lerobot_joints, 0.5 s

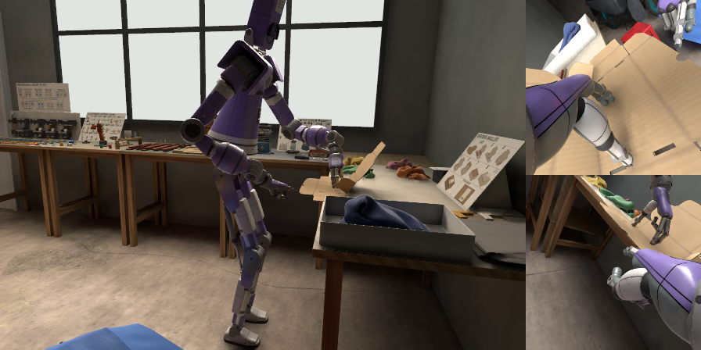R joints -30 24 -13 108 60 -21 -62, 178 -120 737, 18 16 -97, 72 65 24, 0, tips 31 78 95, 27 144 96, 5 40 64, -10 38 58. L joints 36 27 -46 88 63 -60 -58, 404 41 816, 11 -1 -99, -6 100 -1, 91, tips 14 6 125, 23 -100 125, 6 -100 125, -10 -40 64. Torso joints 523. Base. Camera 415 -1579 1165, -21 96 -20, 98 22 2
{"right_j1.pos": -29.6, "right_j2.pos": 23.9, "right_j3.pos": -13.0, "right_j4.pos": 107.9, "right_j5.pos": 59.9, "right_j6.pos": -21.1, "right_j7.pos": -61.9, "right_grip.pos": 0, "right_thumb_x.pos": 31.5, "right_thumb_y.pos": 78.2, "right_thumb_z.pos": 95.3, "right_index_x.pos": 26.9, "right_index_y.pos": 143.6, "right_index_z.pos": 96.5, "right_middle_x.pos": 5.2, "right_middle_y.pos": 39.9, "right_middle_z.pos": 63.6, "right_ring_x.pos": -9.8, "right_ring_y.pos": 37.6, "right_ring_z.pos": 58.5, "left_j1.pos": 35.9, "left_j2.pos": 26.5, "left_j3.pos": -45.8, "left_j4.pos": 88.0, "left_j5.pos": 62.7, "left_j6.pos": -60.0, "left_j7.pos": -57.9, "left_grip.pos": 94, "left_thumb_x.pos": 14.2, "left_thumb_y.pos": 5.9, "left_thumb_z.pos": 124.7, "left_index_x.pos": 23.4, "left_index_y.pos": -99.7, "left_index_z.pos": 125.3, "left_middle_x.pos": 6.0, "left_middle_y.pos": -99.7, "left_middle_z.pos": 125.0, "left_ring_x.pos": -10.0, "left_ring_y.pos": -40.5, "left_ring_z.pos": 64.2, "t1.pos": 522.7, "forward.pos": 0.0, "left.pos": 0.0, "turn_left.pos": 0.0}

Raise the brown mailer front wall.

{"right_j1.pos": -24.5, "right_j2.pos": 14.2, "right_j3.pos": -10.7, "right_j4.pos": 107.8, "right_j5.pos": 48.7, "right_j6.pos": -30.2, "right_j7.pos": -57.1, "right_grip.pos": 0, "right_thumb_x.pos": 31.7, "right_thumb_y.pos": 78.0, "right_thumb_z.pos": 95.2, "right_index_x.pos": 26.9, "right_index_y.pos": 144.3, "right_index_z.pos": 95.8, "right_middle_x.pos": 5.2, "right_middle_y.pos": 39.9, "right_middle_z.pos": 64.2, "right_ring_x.pos": -9.8, "right_ring_y.pos": 38.1, "right_ring_z.pos": 58.8, "left_j1.pos": 35.7, "left_j2.pos": 26.3, "left_j3.pos": -46.1, "left_j4.pos": 87.0, "left_j5.pos": 61.9, "left_j6.pos": -59.6, "left_j7.pos": -58.1, "left_grip.pos": 94, "left_thumb_x.pos": 15.3, "left_thumb_y.pos": 4.5, "left_thumb_z.pos": 124.7, "left_index_x.pos": 23.6, "left_index_y.pos": -98.1, "left_index_z.pos": 126.0, "left_middle_x.pos": 6.0, "left_middle_y.pos": -99.5, "left_middle_z.pos": 125.1, "left_ring_x.pos": -10.0, "left_ring_y.pos": -40.5, "left_ring_z.pos": 64.1, "t1.pos": 522.5, "forward.pos": 0.0, "left.pos": 0.0, "turn_left.pos": 0.0}
